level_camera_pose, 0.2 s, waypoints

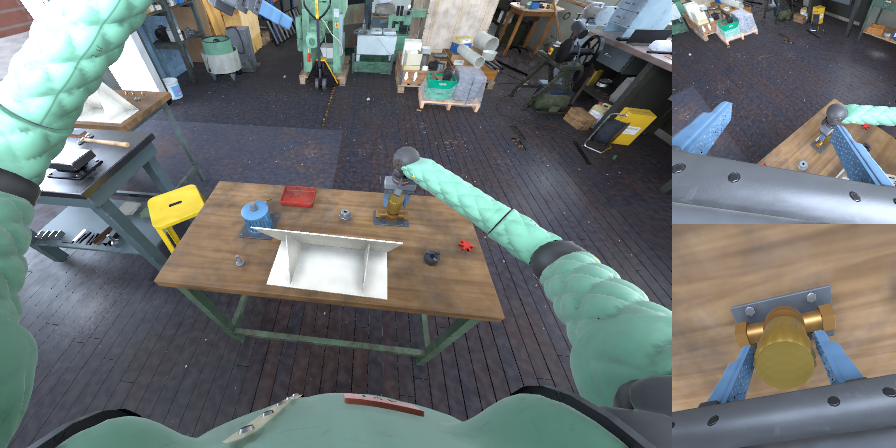R 239 692 703, 0 100 0, -100 0 10, 66. L -135 90 670, 65 48 60, 57 22 -79, 110. Head -3 49. Camera 1635, 0 76 65, 100 0 0
R560673426500600500400500510066 L466522417565548560557522421110 E500500

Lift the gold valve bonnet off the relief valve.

R560673426500600500414500552066
